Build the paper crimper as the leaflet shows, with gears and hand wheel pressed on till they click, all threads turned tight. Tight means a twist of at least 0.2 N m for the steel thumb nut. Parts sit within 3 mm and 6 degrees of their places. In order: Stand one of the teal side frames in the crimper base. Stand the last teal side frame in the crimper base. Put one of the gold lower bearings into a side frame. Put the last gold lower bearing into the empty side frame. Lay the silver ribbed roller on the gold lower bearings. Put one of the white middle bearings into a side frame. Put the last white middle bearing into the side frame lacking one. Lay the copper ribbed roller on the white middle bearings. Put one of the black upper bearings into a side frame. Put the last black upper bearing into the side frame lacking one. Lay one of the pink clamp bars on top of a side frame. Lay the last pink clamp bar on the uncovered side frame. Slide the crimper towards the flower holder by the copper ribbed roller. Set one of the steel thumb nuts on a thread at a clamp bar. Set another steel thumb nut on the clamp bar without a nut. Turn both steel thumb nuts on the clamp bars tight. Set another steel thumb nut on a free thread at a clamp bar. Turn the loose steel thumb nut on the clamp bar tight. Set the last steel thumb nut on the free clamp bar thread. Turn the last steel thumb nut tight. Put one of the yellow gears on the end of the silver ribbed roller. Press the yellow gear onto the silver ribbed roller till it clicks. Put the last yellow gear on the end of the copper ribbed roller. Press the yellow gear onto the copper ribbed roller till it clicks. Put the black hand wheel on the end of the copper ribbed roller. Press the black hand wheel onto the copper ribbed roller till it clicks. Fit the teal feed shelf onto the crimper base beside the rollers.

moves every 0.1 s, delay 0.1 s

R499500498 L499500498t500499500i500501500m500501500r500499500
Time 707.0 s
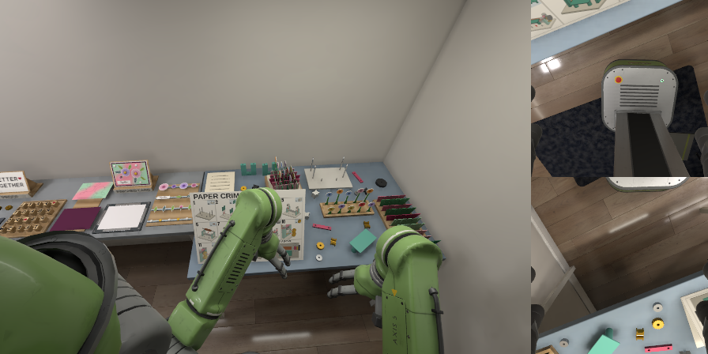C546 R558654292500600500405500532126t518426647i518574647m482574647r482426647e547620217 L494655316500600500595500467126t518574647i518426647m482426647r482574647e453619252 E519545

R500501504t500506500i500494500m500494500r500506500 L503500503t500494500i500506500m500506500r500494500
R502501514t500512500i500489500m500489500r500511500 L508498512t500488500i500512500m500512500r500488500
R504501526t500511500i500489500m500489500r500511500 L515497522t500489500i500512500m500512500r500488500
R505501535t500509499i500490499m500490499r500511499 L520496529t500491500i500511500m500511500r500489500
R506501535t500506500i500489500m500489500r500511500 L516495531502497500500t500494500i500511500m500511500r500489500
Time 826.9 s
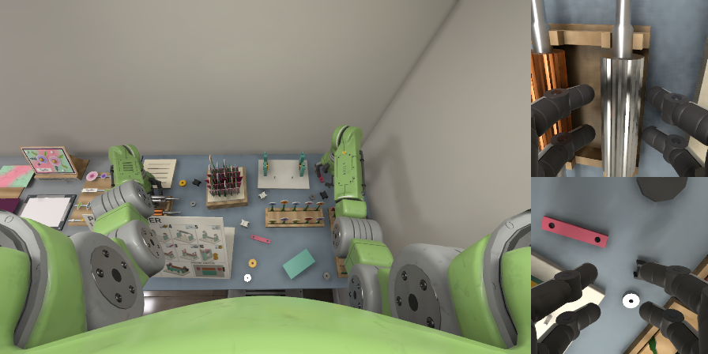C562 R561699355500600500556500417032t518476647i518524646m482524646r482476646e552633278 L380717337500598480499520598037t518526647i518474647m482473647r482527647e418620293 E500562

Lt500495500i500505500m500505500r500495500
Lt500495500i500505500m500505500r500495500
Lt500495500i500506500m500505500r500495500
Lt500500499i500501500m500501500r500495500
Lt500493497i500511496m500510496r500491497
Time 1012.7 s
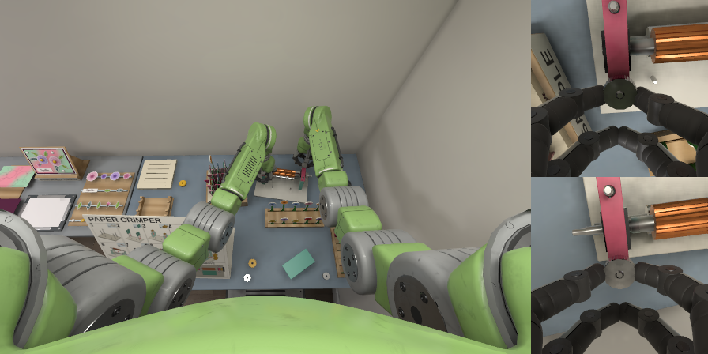C562 R540697372500600500403500525018t518484645i518517645m482504646r482495646e544626295 L494697354500600500597500475015t518515645i518484646m482495645r482504645e465629283 E500562

R501499498500513500500 L498498502501514500500
R502499498500515500500t500535478 L498498503500516500500
R502499498500515500500 L498498504500517500500
R502499499500515500500 L498497504501517500500
R501499499500513500500 L499497504501514500500
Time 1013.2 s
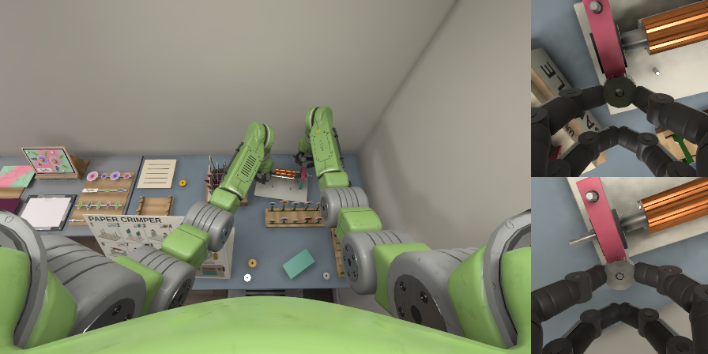C562 R541697372501600500413500549016t517485645i518517645m482504646r482495645e545627295 L493698355500600499588500452015t519515645i518484645m482495645r482504645e464629284 E500562

R501499499500509500500 L500498504501510499500
R501499499500507500500 L500498503501507499500
R501499499500506500500 L500498502501506500500
R501499499500506500500 L500498502501506500500
R501499499500506500500 L500498502500506500500
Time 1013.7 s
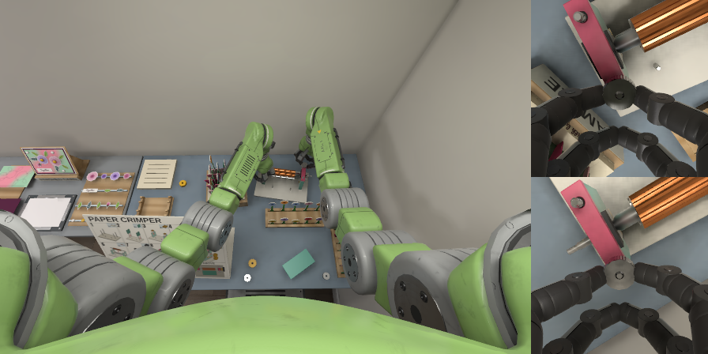C562 R542697372500600500421500561016t516485645i518516645m482504646r482495645e545627295 L493698356500600500580500440016t519515645i518484645m482495645r482504645e464628284 E500562

L500498502500505500500
hold
hold
L500499499500500500500
hold
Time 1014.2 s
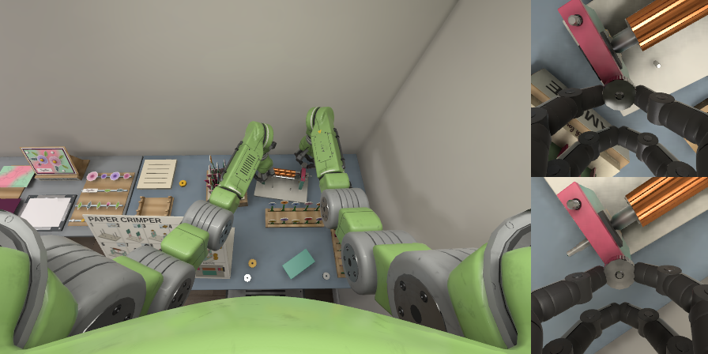C562 R542697371500600500423500563016t516485645i518516645m482504646r482495645e545627295 L492698356500600499577500436016t519515645i518484645m482495645r482504645e464628284 E500562

hold
R500499499501502500500t503534478i499452465 Lt499466479
R500496499i499452465 L500499499500500500500
R500496499500501500500i498453465
Rm500453455 Lm500544459r500457459
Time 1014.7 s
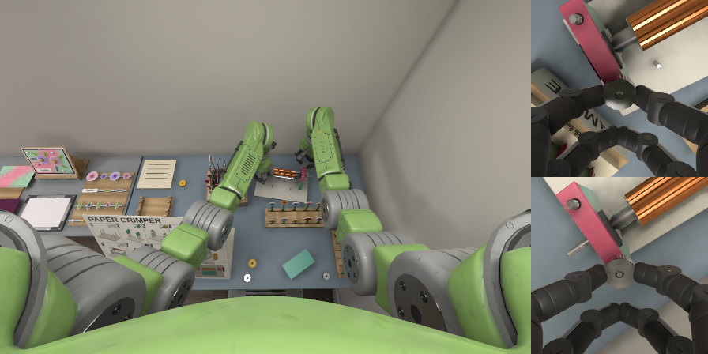C562 R542697371500600500423500564016t518485645i518517645m482504646r482495645e545628294 L492697355500600499578500437016t519515645i518484645m482495645r482504645e464628284 E500562

Rt501534478m500454455r500546456 Lm500543459r500458459
Rt500532481i500456469m500457461r500542462 Lt499468482i500546467m500540465r500461465
Rt500515493i500477489m500479486r500521486 Lt499485494i500524489m500519488r500481488
Rt501500500i500499500m500503500r500497500 Lt500501500i500501500m500497500r500503500
Rt501499500i500501500m500505500r500495500 Li500499500m500495500r500505500
Rt501499500i500501500m500505501r500495501 Lt500501500i500499500m500494501r500505501
Rt500499499i500501499m500505500r500495500 Lt500501500i500499500r500505501
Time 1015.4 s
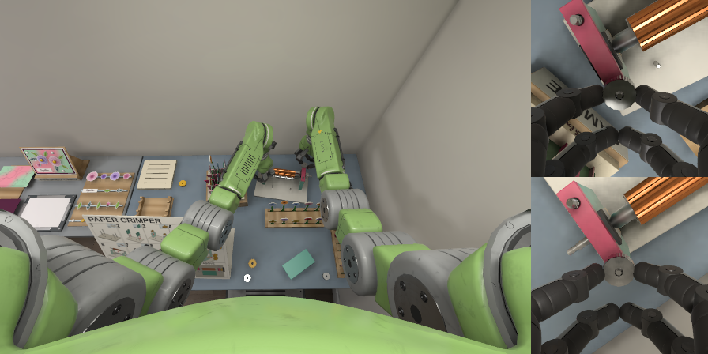C562 R542696371501600500423500564021t518482646i518519646m482508646r482492645e545628294 L492697355500600499578500437020t519518646i518481646m482492645r482507645e464628284 E500562

Rt500497499i500503499m500504500r500496500 Lt500503500i500498500m500496501
Rt500490500i500509500m500513500r500487500 Lt499510500i500492500m500487501r500513501
Rt500491501i500509501m500515501r500485501 Lt499508501i500491500m500486501r500515501
Rt500495501i500505501r500488501 Lt499505501i500495500
Rt500500501i500500501 Lt500499500i500501500
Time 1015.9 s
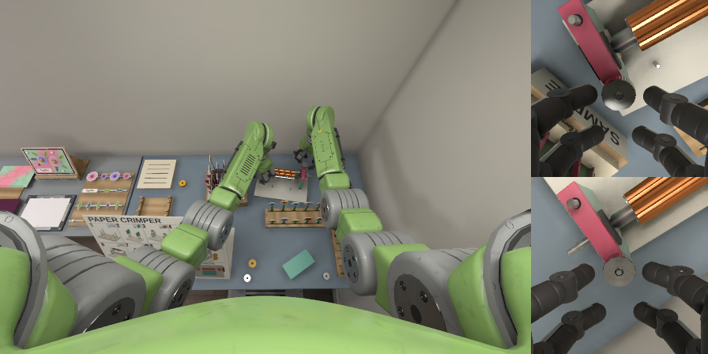C562 R542696371500600500424500564038t518473646i518527646m482522646r482478646e545627294 L492697355500600499577500437037t519526646i518473646m482478646r482521646e464628284 E500562

Rt500503501i500497501 Lt500498500
hold
Ri500498500m500499500
hold
Rr500501500 Lm500501500r500499500
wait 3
R499498499 L499498499
R499495499 L499495499501502500500
R500495499 L500495499
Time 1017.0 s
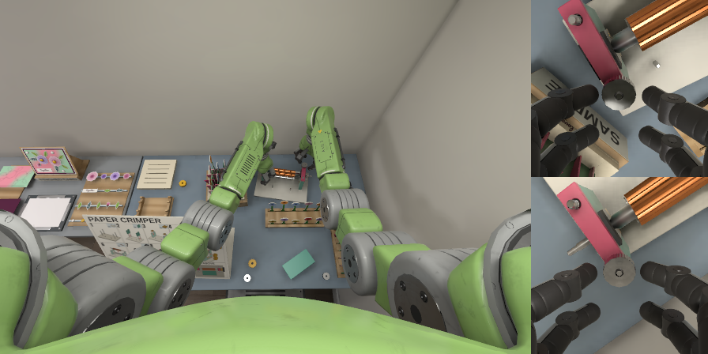C562 R541696371500600500424500565033t518475647i518524647m482525647r482475646e545627294 L492697355500600499577500437033t519525646i518476646m482475646r482525646e464628284 E500562

R500497498 L500497498
hold
hold
R500492500t500499500i500502500m500502500r500499500 L500492501t500501500i500498500m500499500r500501500
R501485497500498500500 L501484500
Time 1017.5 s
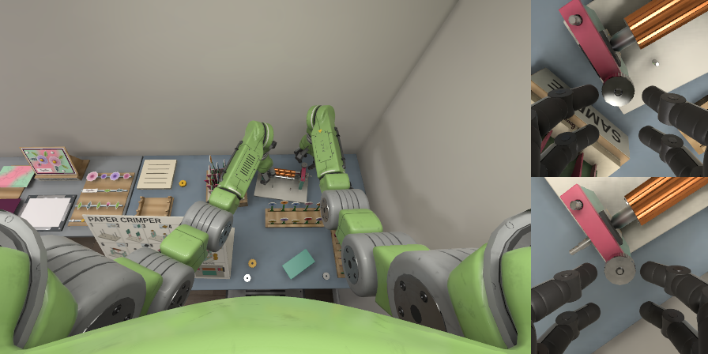C562 R542695371500600500424500564033t518475647i518524647m482525647r482475646e545627294 L492696355500600500576500435033t519525646i518476646m482475646r482525646e464628284 E500562

R508485485500486500500m500501500 L504479493499500501500
R516489471499472500500t500499500r500499500 L508479481497500504500m500499500r500501500
R522491463498460500500 L512476465495500507500
R523492462498454500500 L514475451493501509500
R521494466498451500500 L511480441490501511500e506486480
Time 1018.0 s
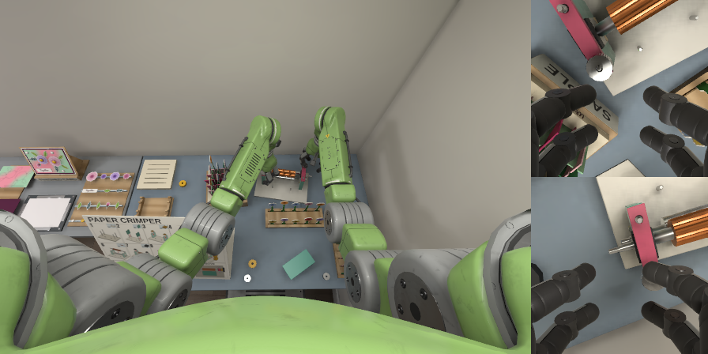C562 R549688360500600499403500525036t518474647i518526647m482526647r482474646e548631281 L496685345493600495576502435036t519526646i518474646m482474647r482526647e466625278 E500562

R518495472498451501500 L505489436489500511500e503479478
R515496478498451501500 L500501435489500510500e498478475
R513497481498451501500 L497512435489500509500e495482475
R511498484499451501500 L495521436489500507500e493492476
R511498486499451501500 L496527438490500505500e491504477
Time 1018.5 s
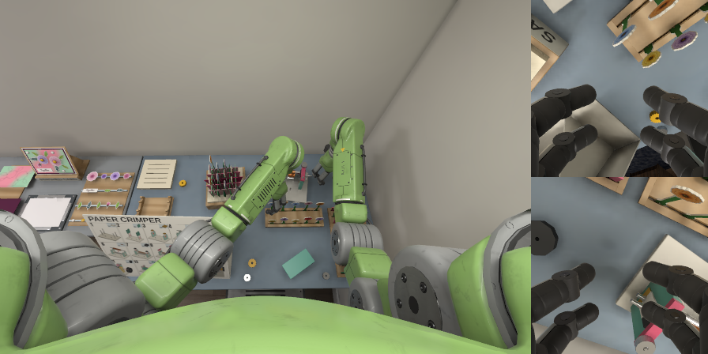C562 R558686347500600497420498441036t518474647i518526647m482526647r482474646e550631272 L497684313476595478575504434036t519526646i518474646m482474647r482526647e464617265 E500562

R510497486500451501500 L498530443492500504500
R510497486500451501500 L500530449494500503500
R509497487500451501500 L501526459495499502500
R510497486501452501500 L502522468496499502500
R510497485501452501500 L501516478496500501500
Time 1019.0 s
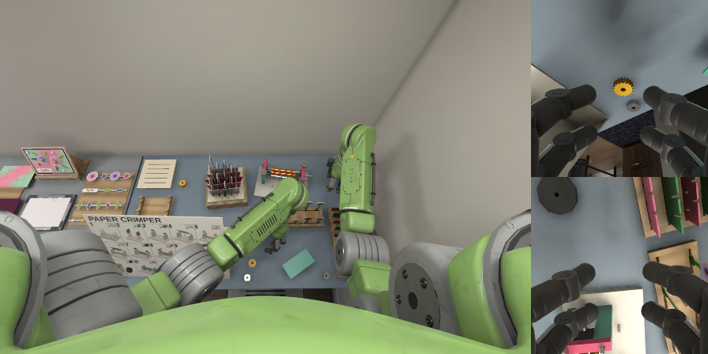C562 R563685341500600497496497400036t518474647i518526647m482526647r482474646e551629266 L497698287470590468575501434036t519526646i518474646m482474647r482526647e461624256 E500562

R511497483501452501500 L501510486
R511496482501455501500 L500504493499500500500
R510495482501459500500
R509496483501466500500
R508497485500473500500
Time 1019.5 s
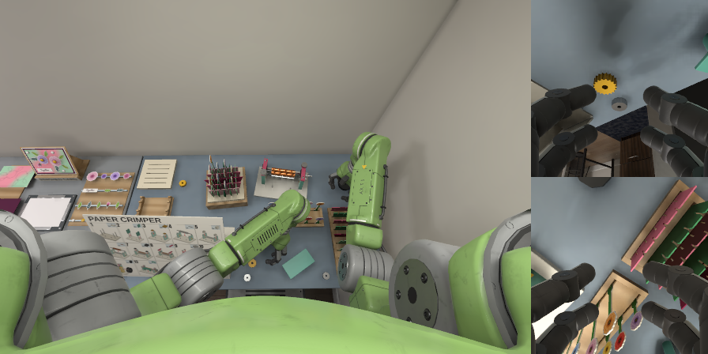C562 R569683332500600500569500428036t518474647i518526647m482526647r482474646e550627257 L498702281469588465575500434036t519526646i518474646m482474647r482526647e460625256 E500562

R505498490500481500500
R503498494500488500500
R501499497500494500500
L500500499
hold
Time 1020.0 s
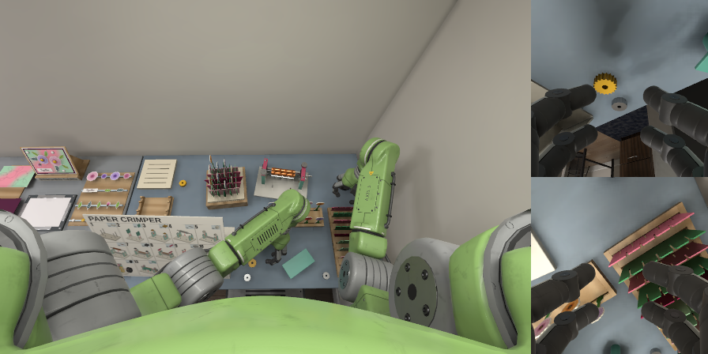C562 R571683329500600500586500448036t518474647i518526647m482526647r482474646e550626255 L498702282469588465575500434036t519526646i518474646m482474647r482526647e461625256 E500562

hold
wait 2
R499500499 L499501499
R499501499 L499502499
R499501499
hold
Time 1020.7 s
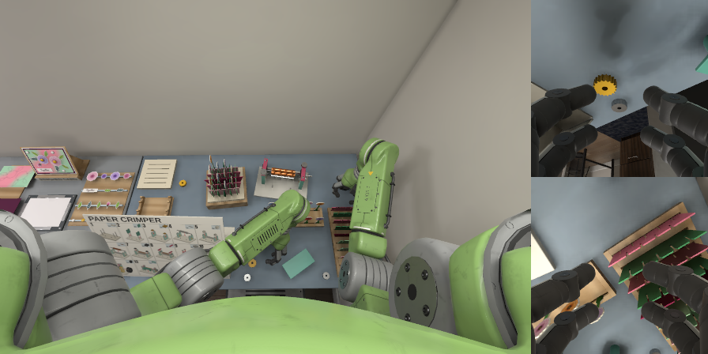C562 R571683329500600500585500448036t518474647i518526647m482526647r482474646e550626255 L498703282469588465575500434036t519526646i518474646m482474647r482526647e461625256 E500562

L500500499
hold
B500501499
B498506490
B496515475
B493526457
B492535444
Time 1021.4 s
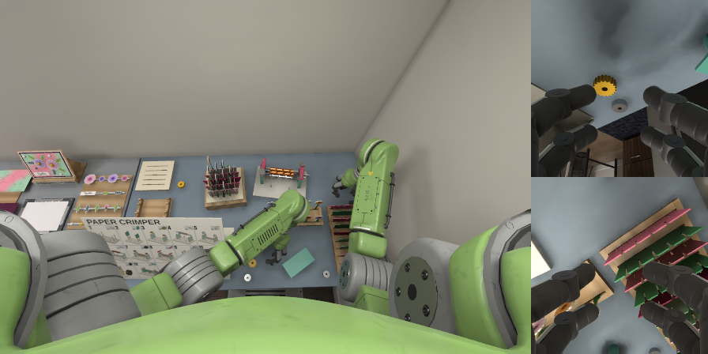C562 R570684328499600500585500448036t518474647i518526647m482526647r482474646e548626254 L497703281469588465575500434036t519526646i518474646m482474647r482526647e459625255 E500562

B491541436
B491542435
B491538439
B493531449
B495521465
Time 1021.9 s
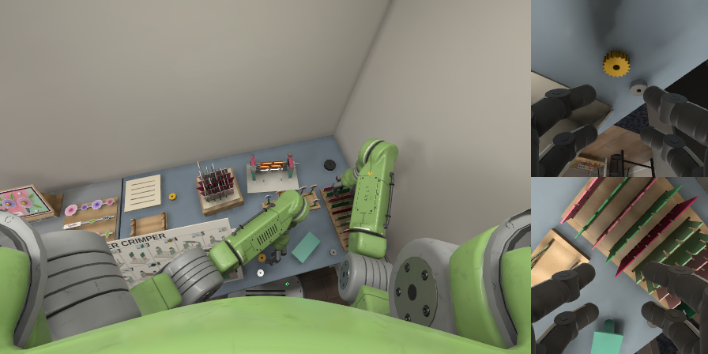C562 R572683329500600500585500448036t518474647i518526647m482526647r482474646e551626255 L499703282469589465575500434036t519526646i518474646m482474647r482526647e462626257 E500562

B498510483
hold
R503501500
hold
hold
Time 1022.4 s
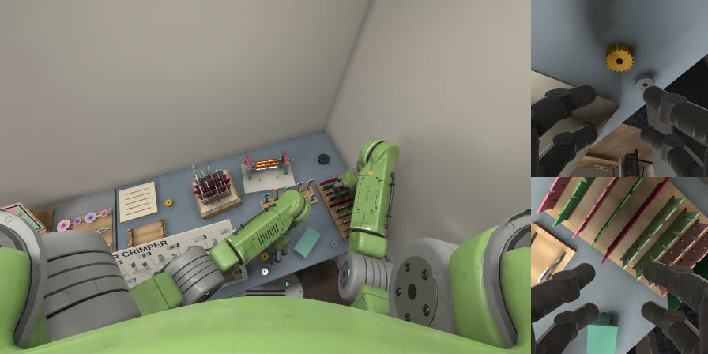C562 R571684329500600500585500448036t518474647i518526647m482526647r482474646e550626255 L498703282469588465575500434036t519526646i518474646m482474647r482526647e461626256 E500562

hold
hold
hold
hold
hold
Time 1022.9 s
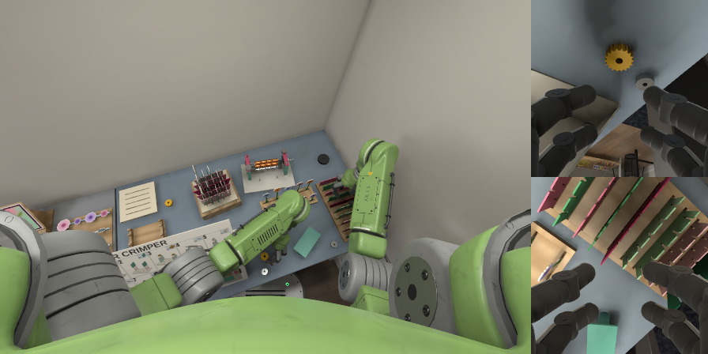C562 R571683329500600500585500448036t518474647i518526647m482526647r482474646e550626255 L498703282469588465575500434036t519526646i518474646m482474647r482526647e461626256 E500562

L498501491
L495505480
L493511470
L492516466
L493515470
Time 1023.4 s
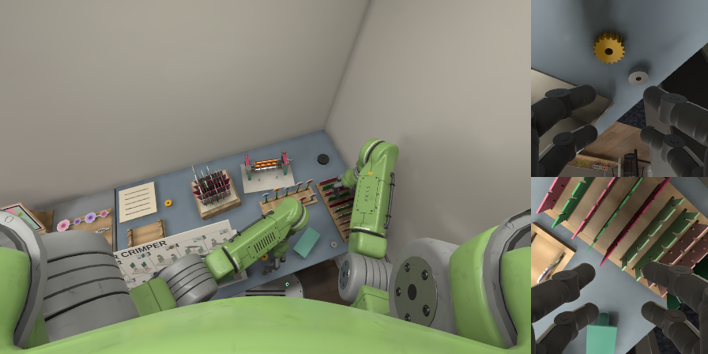C562 R571683329500600500585500448036t518474647i518526647m482526647r482474646e550626255 L496706273469588465575500434036t519526646i518474646m482474647r482526647e455628250 E500562

L495513478
L498512488
L500512496
L500507500
hold
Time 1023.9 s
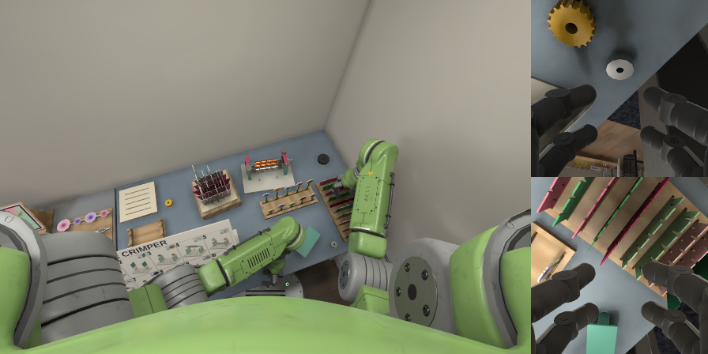C562 R571683329500600500585500448036t518474647i518526647m482526647r482474646e550626255 L495712265469588465575500434036t519526646i518474646m482474647r482526647e453631248 E500562

L500500499
hold
L499501499
L499507499500498500500
L499513498500496500500
